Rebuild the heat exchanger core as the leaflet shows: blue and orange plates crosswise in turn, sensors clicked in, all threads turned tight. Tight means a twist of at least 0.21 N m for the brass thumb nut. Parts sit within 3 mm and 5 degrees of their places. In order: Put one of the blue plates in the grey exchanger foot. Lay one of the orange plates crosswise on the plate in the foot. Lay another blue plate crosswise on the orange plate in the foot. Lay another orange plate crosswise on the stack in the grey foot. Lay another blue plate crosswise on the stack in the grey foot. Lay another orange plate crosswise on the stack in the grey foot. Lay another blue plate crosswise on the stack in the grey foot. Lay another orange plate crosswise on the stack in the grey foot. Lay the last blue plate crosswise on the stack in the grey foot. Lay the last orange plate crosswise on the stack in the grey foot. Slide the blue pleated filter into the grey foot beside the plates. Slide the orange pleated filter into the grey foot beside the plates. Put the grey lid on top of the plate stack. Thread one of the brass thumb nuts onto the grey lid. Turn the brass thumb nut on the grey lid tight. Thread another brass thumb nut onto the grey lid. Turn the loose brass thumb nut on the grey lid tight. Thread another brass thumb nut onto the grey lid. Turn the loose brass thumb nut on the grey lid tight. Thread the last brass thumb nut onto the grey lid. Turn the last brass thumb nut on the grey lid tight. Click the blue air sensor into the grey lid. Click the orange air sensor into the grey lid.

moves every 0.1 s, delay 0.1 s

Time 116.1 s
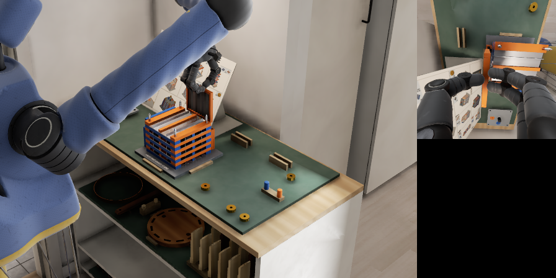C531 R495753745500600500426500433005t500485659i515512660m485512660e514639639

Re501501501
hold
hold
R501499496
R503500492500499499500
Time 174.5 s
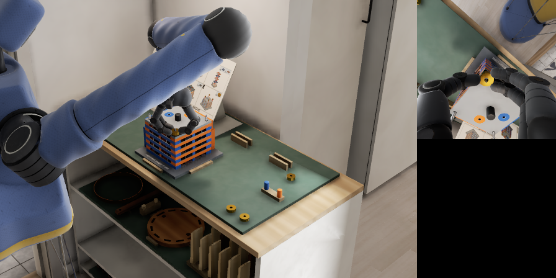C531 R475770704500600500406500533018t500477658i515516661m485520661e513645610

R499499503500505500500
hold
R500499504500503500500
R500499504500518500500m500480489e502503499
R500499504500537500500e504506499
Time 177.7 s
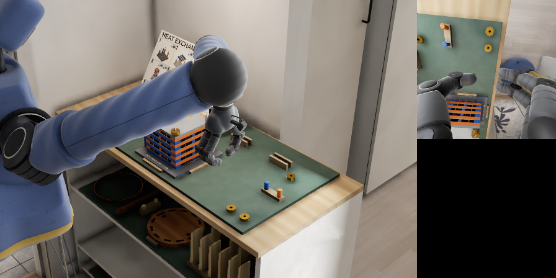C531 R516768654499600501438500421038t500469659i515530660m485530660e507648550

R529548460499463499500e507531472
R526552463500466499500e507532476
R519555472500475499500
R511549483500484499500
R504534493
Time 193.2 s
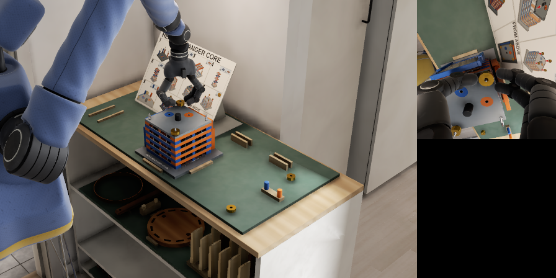C531 R478770753500600500593500536033t500472659i515527660m485527660e453613664

R498499500500503500500e511505498
R499500500500503500500i500495500m500495500
R500500500500503500500t500498500i500495500m500495500
R499499501500503500500i500495500m500495500
R499498501500505500500i500495500m500495500
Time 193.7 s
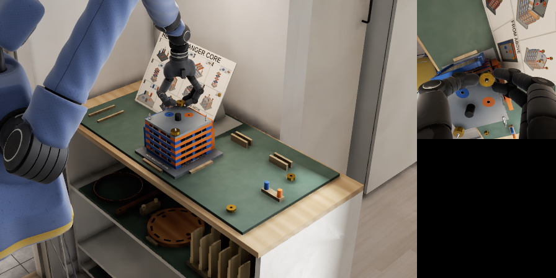C531 R478770753500600500595500531024t500474659i515520660m485520660e457614663

R499499500500510500500i500495500m500499500
R498499500500519500500i500498500
R498499500500534500500t500504499i500498499m500498499
R498499500500547500500t500506498i500497498m500496498
R498500500500553500500t500508497i500495497m500494497e525513493
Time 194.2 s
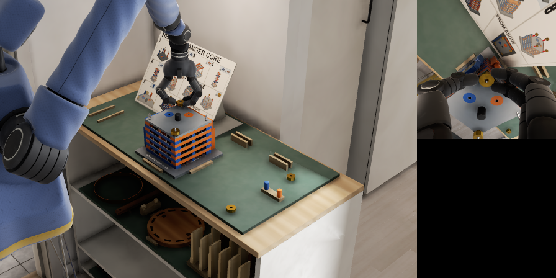C531 R478770753500600500599500484020t500475658i515517660m485519660e464617660

R498499500500555500500t500507497i500495497m500493497
R498499500500555499500
R498499500500555500500
R497499500500554500500e524517495
R497499500500555500500
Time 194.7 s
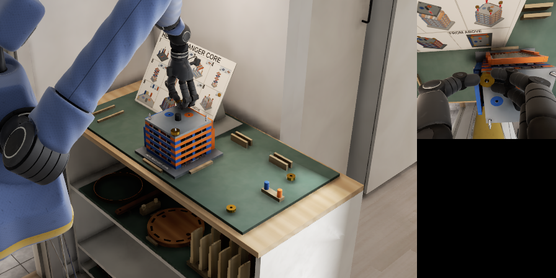C531 R478770753499600501541501409019t500477658i515516660m485519660e477624655

R497499501500555500500
R497499501500554500500e522520498
R497499501499553500500
R497499501499553500500
R497499502500553500500e518520499
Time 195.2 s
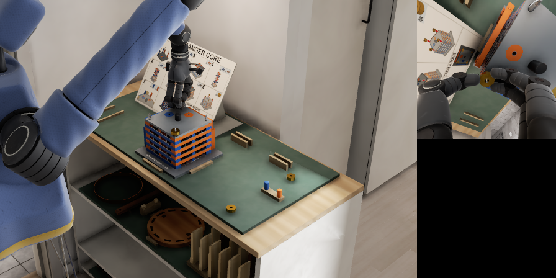C531 R478770753500600500447500415019t500477658i515517660m485518660e489634652

R497499502500552500500
R498499502500552500500
R498499502499552500500e515519502
R498499502499552500500
R498499502499553500500e513519502
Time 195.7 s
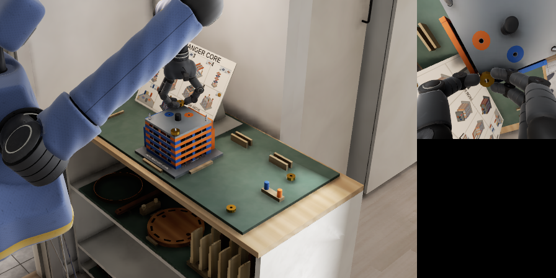C531 R478770753500600500400500494019t500477658i515517660m485518660e497643651

R498499502500552500500
R499499502500553500500e512519501
R499500502500552500500
R499499502499552500500
R499499502499552500500e510519503
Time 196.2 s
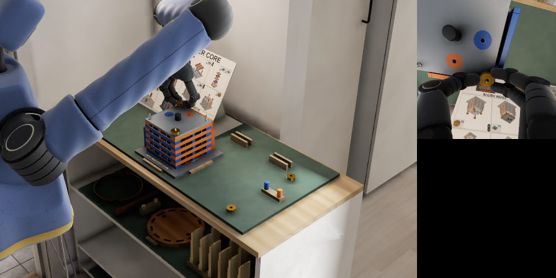C531 R478770753500600501436499577019t500476658i515516660m485518660e504653650

R499499502500552500500
R499499501500551500500e509517501
R500499501500551500500
R500499501500550500500e507515502
R500499500500550500500
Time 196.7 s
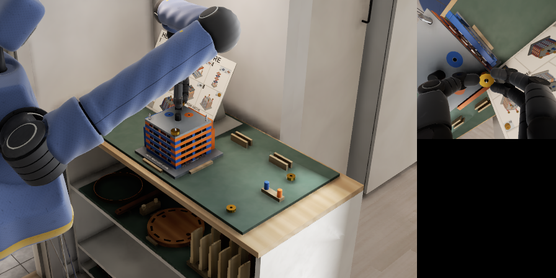C531 R477770753500600501523499597019t500476658i515516660m485518660e509661651

R500499500500536500500
R499499500500516500500
hold
R499499500499500500500
hold
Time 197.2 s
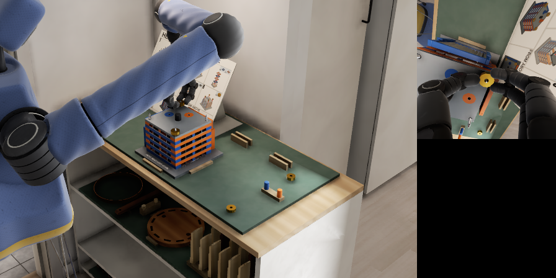C531 R478770753500600500553500585019t500476658i515516660m485518660e510664651

R500499500500500500500t500505497i500496498
R500499500500499500500t500502499i500498499m500498499e499496498
R500499500500496500500t500499500i500501500m500501500e496491499
R499498500500490500500t500498500i500502500m500502500e495490500
R499498500500483500500t500497500i500503500m500503500
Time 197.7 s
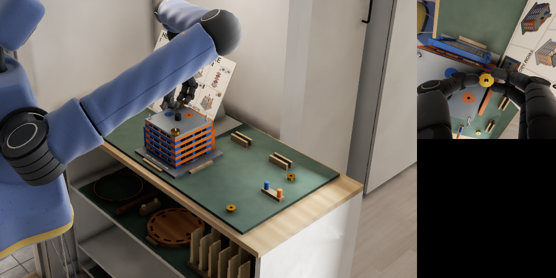C531 R478770753500600500545500589022t500474658i515518660m485520660e508660651

R500498500500470500500t500496500i500504500m500504500
R499498500500457500500t500495500i500509500m500508500e493488500
R499498500500451500500t500498500i500509500m500506500
R498498501500449500500t500501500i500506500e491485501
R499498501500449500500i500502500
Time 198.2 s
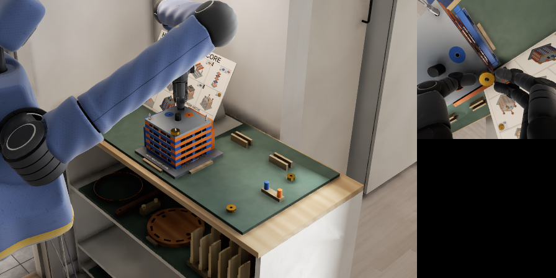C531 R478770753500600500476500597034t500470658i515527660m485527660e504653651

R499499501500449500500e490484501
R499499501500449500500
R498498501500449500500e488484502
R499499501500449500500
R499499500500449500500e487484502
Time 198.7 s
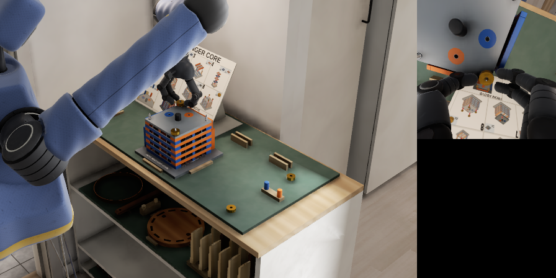C531 R478770753500600500407500538033t500472658i515528660m485527660e498644652

R498499501501449500500
R498498501501449500500e486483503
R498498500500448500500
R498498501500447499500
R498499501500446499500e482484504
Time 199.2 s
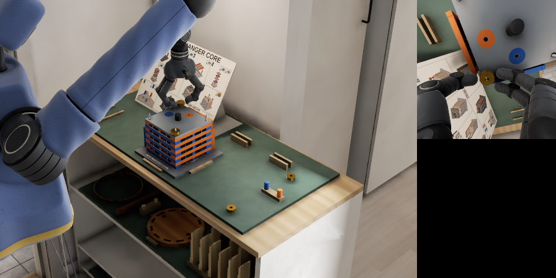C531 R478770754500600500415500447033t500472658i515528660m485527660e490635653

R498499500500447500500
R498498500500447500500e481484505
R499498500500447500500
R498499500500446500500e479484506
R499499501500446500500
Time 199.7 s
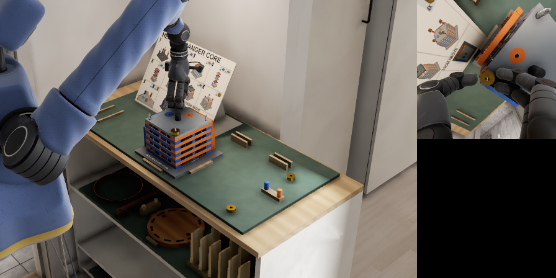C531 R478770753500600500507500400033t500472658i515528660m485527660e479626655

R499498500501447500500
R498499500500447500500e479487507
R499499500500447500500
R498499501500446500500e475488510
R499498500500447500500
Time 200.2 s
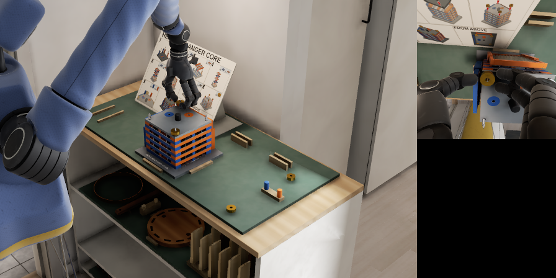C531 R477770753500600500581500441033t500472658i515528660m485527660e466618659

R499498500500446500500
R499498500501444500500
R499500500501444500500e474492513
R500500499500446500500
R499500500500462499500
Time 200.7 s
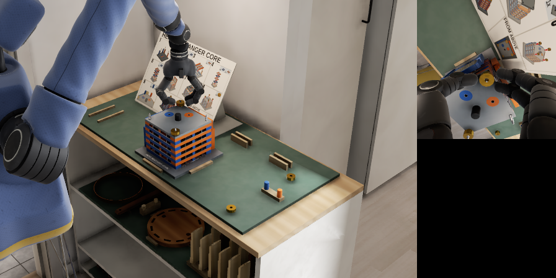C531 R478770753500600500593500537033t500472658i515528660m485527660e451612665

R499500500500484500500
R499499500
hold
hold
R498499500
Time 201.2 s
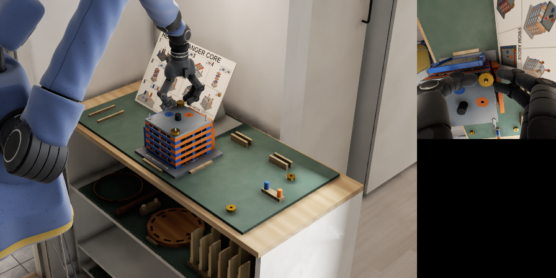C531 R478770753500600500587500549033t500472658i515528660m485527660e450612665

R498499500
R498499499
hold
hold
R499499500500501500500t500502500i500497500m500497500e506503500
R499499500500502500500t500505500i500495500m500495500e511505498
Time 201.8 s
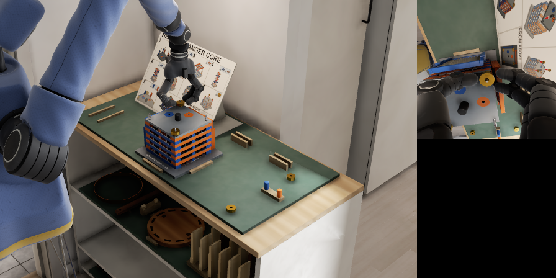C531 R478770753500600500587500549033t500472658i515527660m485527660e450612665

R499499500500503500500i500495500m500495500e514506496
R499499500500503499500i500495500m500495500e514506496
R499499500500503499500t500498500i500495500m500495500e514506497
R499500500500505500500i500495500m500495500e517507496
R499500501500511500500i500495500m500495500e526511493
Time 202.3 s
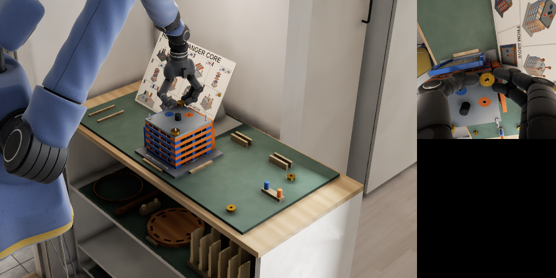C531 R478770753500600500590500543023t500474658i515520660m485519660e457614662

R498500500500519500500t500501500i500499500m500499500e535516489
R498499500500533500500t500505498i500498498m500498498
R498499500500546500500t500507497i500497497m500495497
R497499501500552500500t500507497i500496497
R498499501500553500500t500508498i500494498m500494498
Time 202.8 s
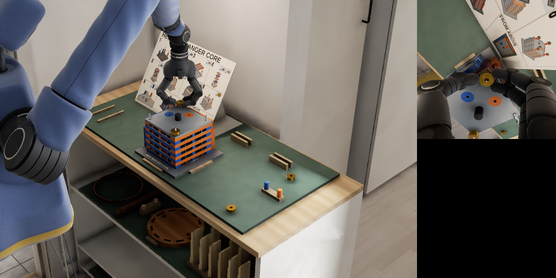C531 R478771753500600501599500489020t500476658i515518659m485518660e473621656

R498498501500552500500t500507498
R498499501500553500500
R499499500499554500500i500493497m500493497
R499499500499553500500e519518499
R498500501500553500500
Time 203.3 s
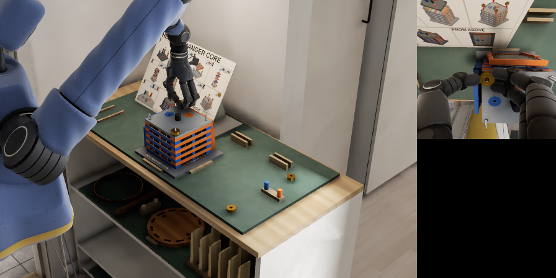C531 R478770753500600500548500412019t500477658i515518660m485518660e485630653

R498499501500553500500
R499499500500553500500e517519499
R498500501499553500500
R498499501500553500500
R499499500500553500500e516520500
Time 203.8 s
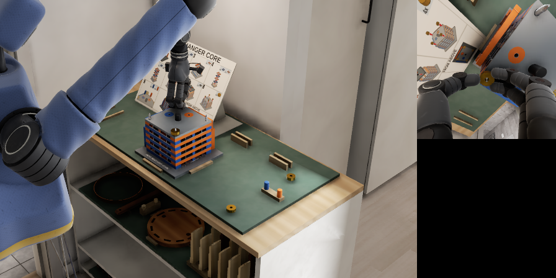C531 R478770753500600501447500415018t500477658i515518660m485517660e495640651

R499500500500553500500
R498499500499551500500
R498499500500547500500e509514502
R499500500500545500500e504507502
R498499500500545500500
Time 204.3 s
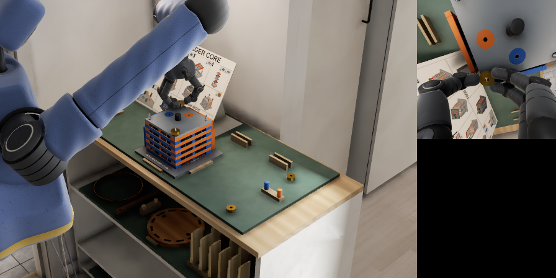C531 R478770753500600501402500481018t500477658i515518660m485517660e500647651

R498499500500549500500i500494497m500495498
R499500500500550500500e511519501
R498500500500550500500
R498499500500551500500e510517501
R498499500500551500500
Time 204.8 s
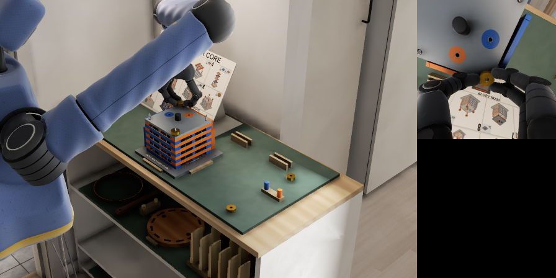C531 R478770753500600500430500571019t500477658i515518660m485517660e506655651

R498500500500551500500e509517501
R498500500500550500500
R498499500500550500500
R498499500500550500500e508516500
R498500500500551500500
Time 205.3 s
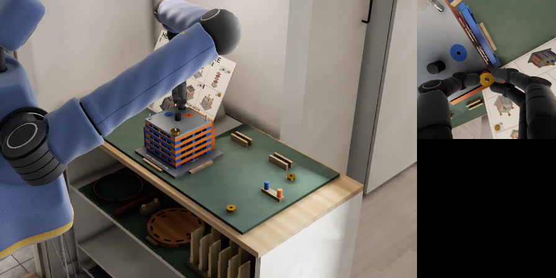C531 R478770753500600500514500599019t500477658i515518660m485517660e510663651

R498500500500542500500
R498499500500522500500
hold
hold
R498499500500498500500t500505497i500495498m500496498e497493499
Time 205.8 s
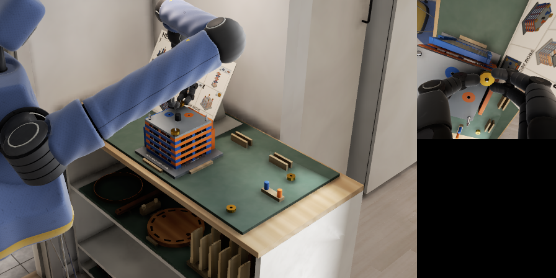C531 R478770753500600500550500586018t500477658i515518660m485517660e511667651

R498499500500495500500t500502499i500498499m500498499e494486499
R498498500500488499500t500499500i500501500m500501500e494486499
R499499500500479500500t500498500i500502500m500502500
R499498501500466500500t500496500i500503500m500503500
R499498501500455500500t500495500i500504500m500504500
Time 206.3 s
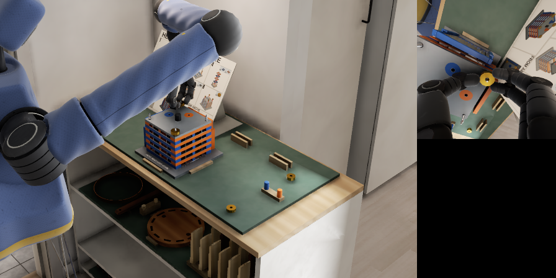C531 R478770753500600500529500596022t500475658i515520660m485519661e508661651

R498498501500451500500t500495500i500507499m500508499e493487499
R499498500500450500500t500498501i500505500
R499498501500449500500m500504500
R499499501500449500500t500501500i500501500e491485501
R499499501500450500500
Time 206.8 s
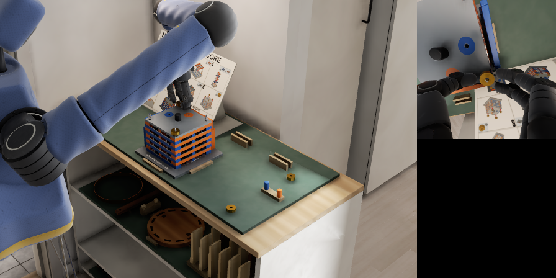C531 R478770753500600500443500582034t500471659i515526660m485527660e504653651

R498498501500450500500
R498499501500449500500e489485502
R499499501500449500500
R499498501500449500500
R498499500500449500500e487484502
